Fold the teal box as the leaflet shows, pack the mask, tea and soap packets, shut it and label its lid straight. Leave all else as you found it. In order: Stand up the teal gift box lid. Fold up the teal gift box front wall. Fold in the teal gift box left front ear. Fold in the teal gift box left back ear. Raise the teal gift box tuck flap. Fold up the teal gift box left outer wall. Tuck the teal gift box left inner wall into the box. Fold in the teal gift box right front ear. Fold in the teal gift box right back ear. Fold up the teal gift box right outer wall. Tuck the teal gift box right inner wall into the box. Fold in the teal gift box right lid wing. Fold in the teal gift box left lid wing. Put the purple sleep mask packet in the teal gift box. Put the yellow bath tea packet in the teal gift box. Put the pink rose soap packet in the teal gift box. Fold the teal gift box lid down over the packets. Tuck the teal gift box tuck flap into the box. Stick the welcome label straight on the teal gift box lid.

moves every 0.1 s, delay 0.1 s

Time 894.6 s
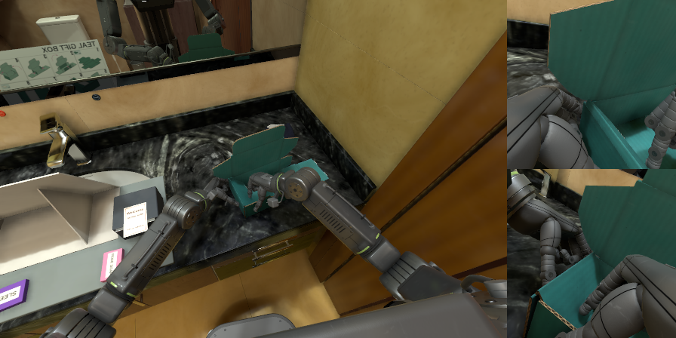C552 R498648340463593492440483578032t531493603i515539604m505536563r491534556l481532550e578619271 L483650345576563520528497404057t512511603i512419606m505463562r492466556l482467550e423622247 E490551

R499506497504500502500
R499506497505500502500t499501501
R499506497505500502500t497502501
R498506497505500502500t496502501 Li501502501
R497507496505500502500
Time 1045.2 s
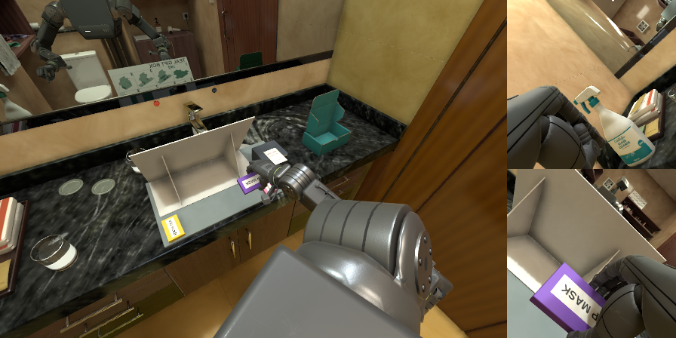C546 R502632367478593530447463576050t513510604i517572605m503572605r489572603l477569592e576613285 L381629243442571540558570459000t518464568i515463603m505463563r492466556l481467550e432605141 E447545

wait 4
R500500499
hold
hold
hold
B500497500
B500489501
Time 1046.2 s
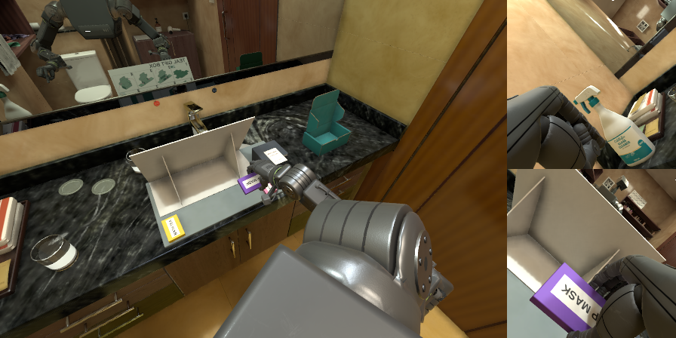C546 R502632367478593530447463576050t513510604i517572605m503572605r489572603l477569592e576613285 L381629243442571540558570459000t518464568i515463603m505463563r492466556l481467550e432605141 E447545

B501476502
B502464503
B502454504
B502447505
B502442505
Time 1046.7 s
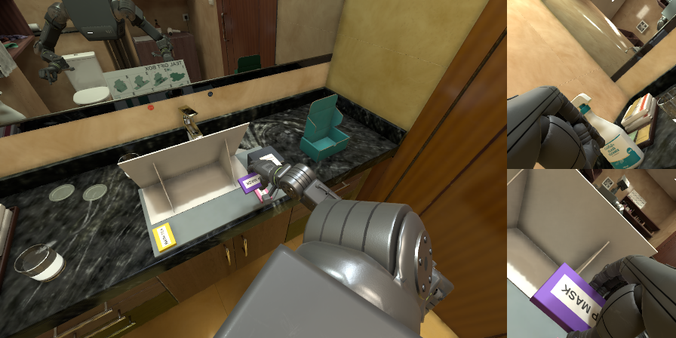C546 R502632368478593531447462576050t513510604i517572605m503572605r489572603l477569592e577613286 L382629244443571540558570460000t518464568i515463603m505463563r492466556l481467550e433606143 E447545

R500499499 B502440505
B502441505
B502445505
B502451505
B501460504
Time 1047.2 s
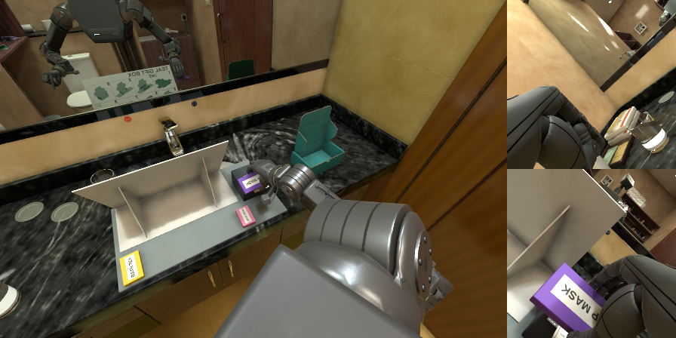C546 R501632367478593530447463576050t513510604i517572605m503572605r489572603l477569592e576613284 L381629243442571540558570459000t518464568i515463603m505463563r492466556l481467550e431605141 E447545

B501470503
B501482501
hold
hold
hold
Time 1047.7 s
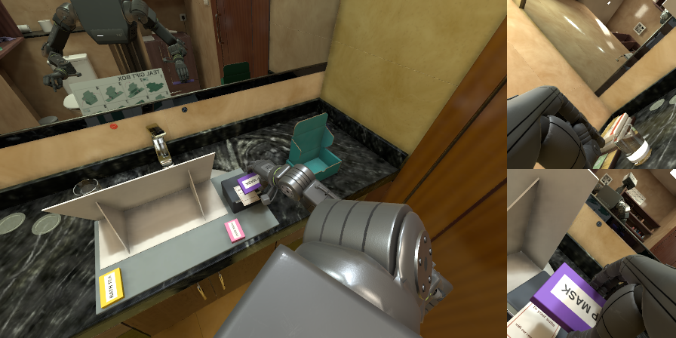C546 R501632366478593530447463576050t513510604i517572605m503572605r489572603l477569592e575613283 L380629242442571540558570459000t518464568i515463603m505463563r492466556l481467550e431605140 E447545

hold
hold
hold
hold
hold
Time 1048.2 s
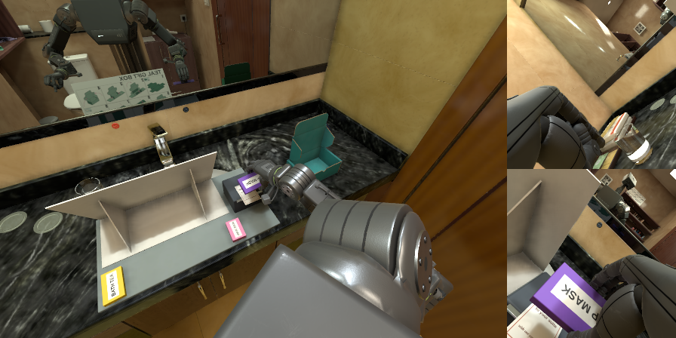C546 R502632367478593530447463576050t513510604i517572605m503572605r489572603l477569592e576613284 L381629243442571540558570459000t518464568i515463603m505463563r492466556l481467550e432605141 E447545

hold
R500503499e500503500 L500503499e500503500
R501510500e500511500 L501510500e500511500
R501519500e500519500 L501519500e500520500
R501525500e500525500 L501525500e500525500
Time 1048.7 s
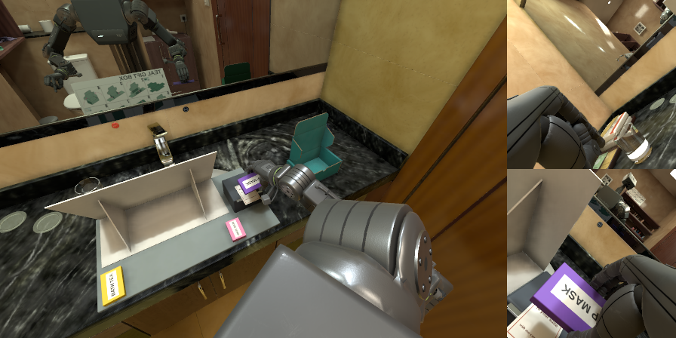C546 R502633367478593531447463576050t513510604i517572605m503572605r489572603l477569592e576613285 L381629243442571540558570460000t518464568i515463603m505463563r492466556l481467550e432605142 E447545

R500526499e500527500 L500526499e500526500
R500522499e500523500 L500522499e499523500
R500513499e500515501 L500513499e499515500
hold
hold
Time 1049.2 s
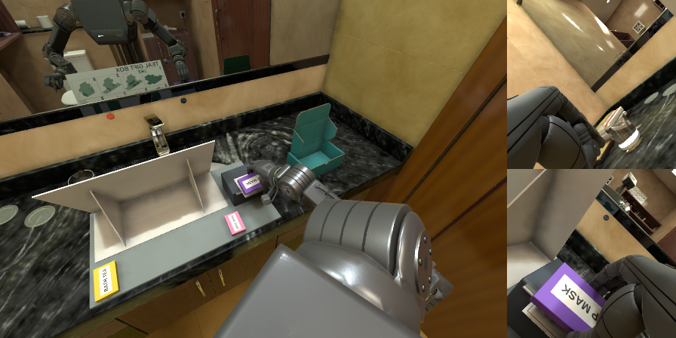C546 R502632367478593530447463576050t513510604i517572605m503572605r489572603l477569592e576613285 L381629243442571540559570460000t518464568i515463603m505463563r492466556l481467550e432605141 E447545

hold
R523499508497501498500
R546498516494502496500
R563497523491503494500
R568497525490504494500
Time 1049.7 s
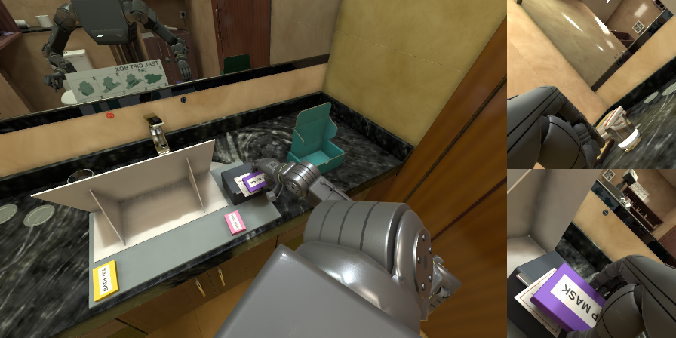C546 R508632369480594528447466577050t513510604i517572605m503572605r489572603l477569592e581609286 L381629243443571540559570460000t518464568i515463603m505463563r492466556l481467550e432605141 E447545

R568497525490504493500
R568496526491504493500e518472509
R566496527491504493500e509483510
R564498529491503494500e504488514
R561500532492503494500e497495519
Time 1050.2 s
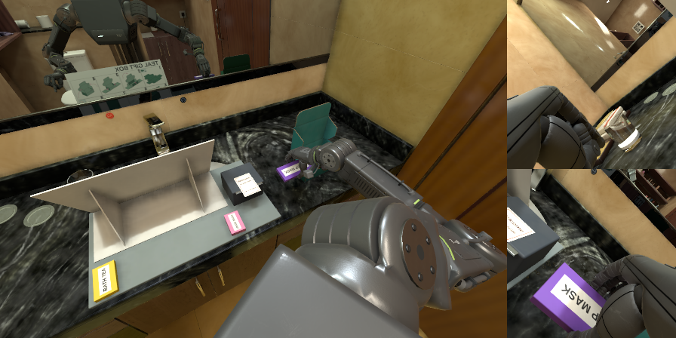C546 R537631380490598515449482584050t513510604i517572605m503572605r490572603l477569592e591595290 L381629243442571540558570459000t518464568i515463603m505463563r492466556l481467550e432605141 E447545

R558501535492502495500e494494526
R554503539493501495500
R548504541494500496500
R535505544495500496500
R520506546
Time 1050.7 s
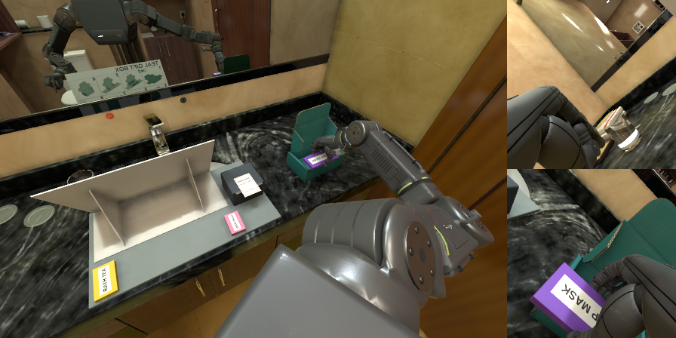C546 R561632395497600503450496586050t513510604i517572605m503572605r489572603l477569592e589591302 L381629243442571540558570459000t518464568i515463603m505463563r492466556l481467550e432605141 E447545

R504508545
R493511541500501498500
R491519531
R492526521
R495534511t498512498m501497500
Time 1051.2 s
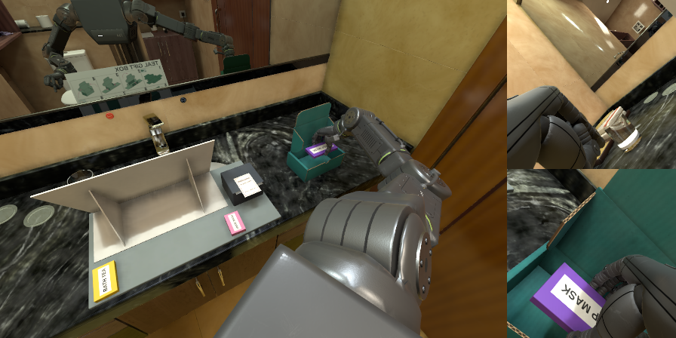C546 R564637413499600499450500586050t513510604i517572605m503572605r489572603l477569592e579586321 L381629243442571540558570459000t518464568i515463603m505463563r492466556l481467550e432605141 E447545

R497538505
R499540501
R499538500
R499531500
R498524499t501512499m500496500
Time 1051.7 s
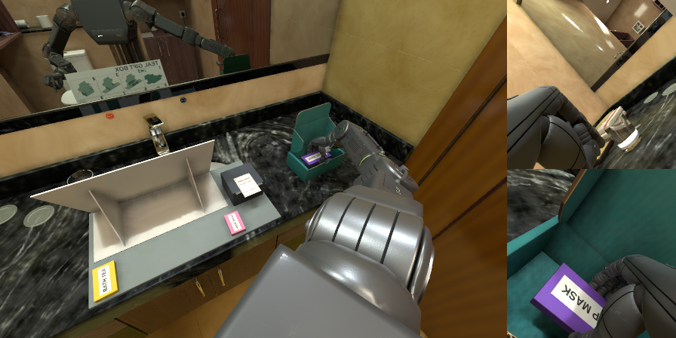C546 R563653416500600500450500587050t512510604i517572605m504573605r489573603l477569592e570591326 L381629243442571540558570459000t518464568i515463603m505463563r492466556l481467550e432605141 E447545

R499514499
hold
hold
hold
hold
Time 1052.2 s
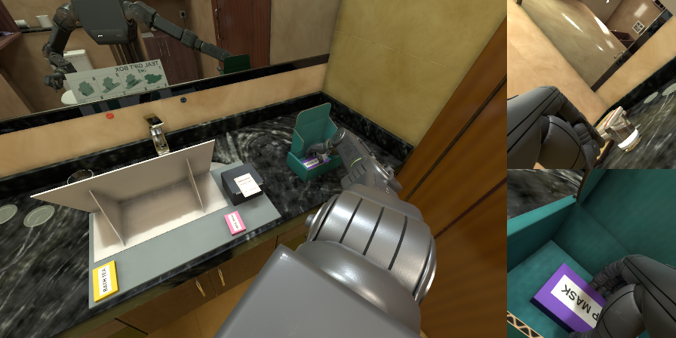C546 R563659417500600500450500587050t512510604i517572605m504573605r489573603l477569592e565593328 L381629243442571540558570459000t518464568i515463603m505463563r492466556l481467550e432605141 E447545

Rt501509500i500495500m500497500r501498500
Rt500503500i500498500m500499500r500499500
Rt500499500i500501500m500501500r500501500l500501500
Ri500502500m500502500r500502500l500502500
Rt500499500i500502500m500503500r500503500l500503500
Rt500498500i500503500m500503500r500503500
Rt500493500i500505500m500507500r500505500l501504500
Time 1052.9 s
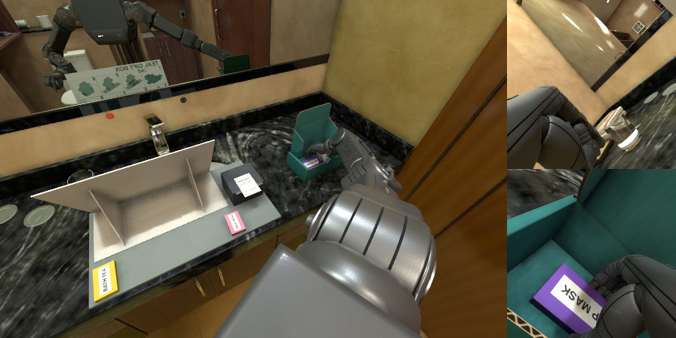C546 R563659417500600500450500587054t512507604i517575605m504574605r490575603l476572592e565593328 L381629243442571540558570459000t518464568i515463603m505463563r492466556l481467550e432605141 E447545

Rm500507500r500503500l501505499
Ri500501500m500507500
Rm500505500l500504499
hold
hold
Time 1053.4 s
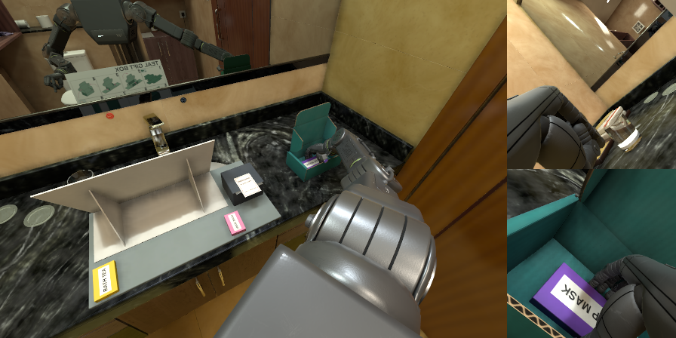C546 R563660417500600500450500587066t512501604i517578605m504581605r490578603l478576591e565593328 L381629243442571540558570459000t518464568i515463603m505463563r492466556l481467550e432605141 E447545

R501487498m499502500
R502473497m499501500
R502456496m500497500
R502447494m500495500
R504447488e534479483
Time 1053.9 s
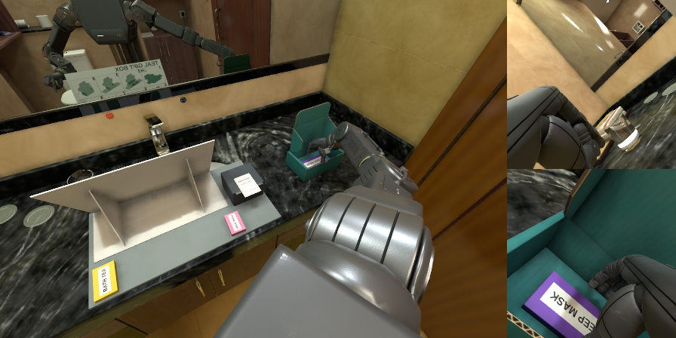C546 R564650416500600500450500587066t512501604i517578605m503581605r490578603l477578591e570591325 L381629243442571540558570459000t518464568i515463603m505463563r492466556l481467550e432605141 E447545

R506453480
R509464466
R508475455501500501500
R495484448502500502500
R478489447504500503500
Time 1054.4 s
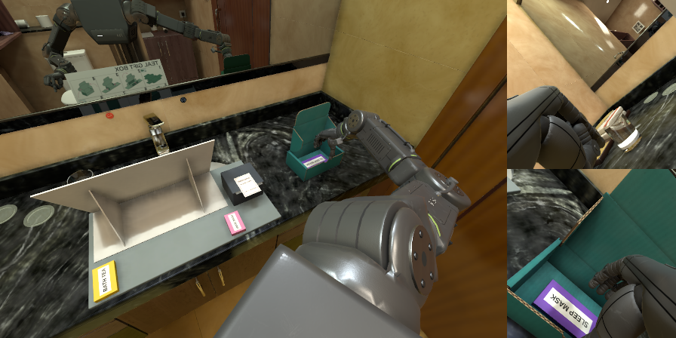C546 R566634404500600501450499587065t512501604i517578605m503578605r490578603l477578591e585586314 L381629243442571540558570459000t518464568i515463603m505463563r492466556l481467550e432605141 E447545

R461492449505499503500
R450493451506497504500
R443493453505493505500
R439493454505490505500
R437494455504486505500e501508481
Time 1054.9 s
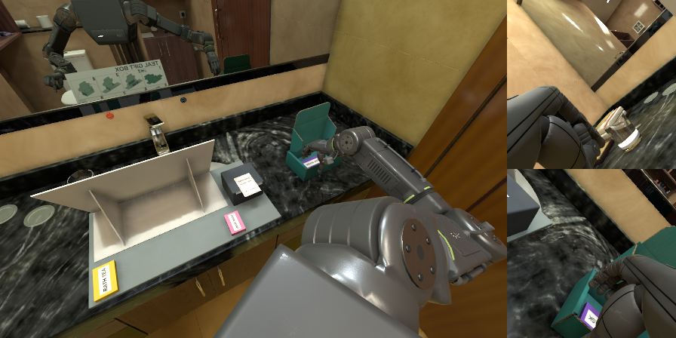C546 R548630384495600509446490584065t512501604i517578605m503578605r490578603l477578591e591593294 L381629243442571540558570459000t518464568i515463603m505463563r492466556l481467550e432605141 E447545

R436494456503482505500e500506488
R434494457503480505500e498505495
R433494458503479505500
R432495460503479505500
R431496462503479505500
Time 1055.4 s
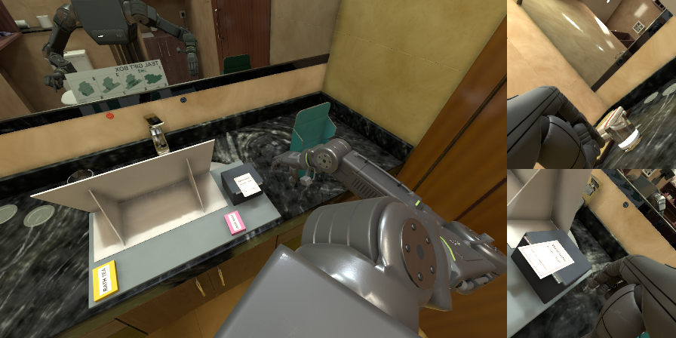C546 R521628366487598512428482567065t512501604i517578605m503578605r490578603l477578591e591596289 L381629243442571540558570460000t518464568i515463603m505463563r492466556l481467550e432605141 E447545

R430498463503479506500
R430499465503479506500
R430500465502479506500
R430501465502479505500
R430502465502479503500
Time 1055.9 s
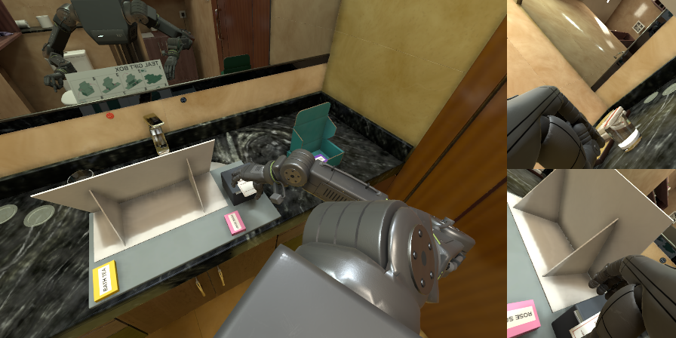C546 R491627351477597511413475542065t512501604i517578605m503578605r490578603l477578591e585600298 L381629243442571540558570459000t518464568i515463603m505463563r492466556l481467550e432605141 E447545

R430503464502479501500
R431505463501479499500
R432507462501479497500e445517538
R432508461501479495500e435522532
R432509460501479494500e427524524
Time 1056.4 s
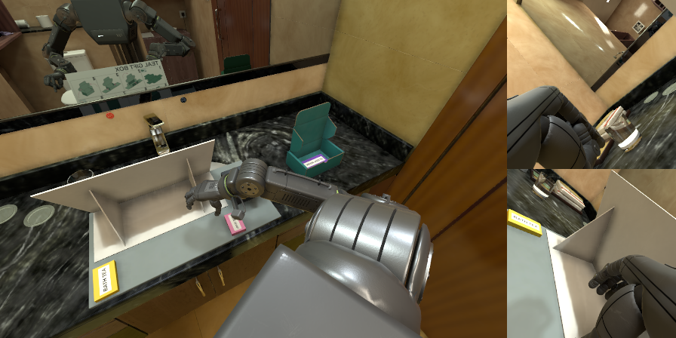C546 R462630335476597505404476514065t512501604i517578605m503578605r490578603l477578591e569605314 L381629243442571540558570459000t518464568i515463603m505463563r492466556l481467550e432605141 E447545

R432509460501479493500e422522518
R432509460501479492500e418519511
R432509459501478492500e416514505
R431509458501478493500
R431509458501478493500e416499499
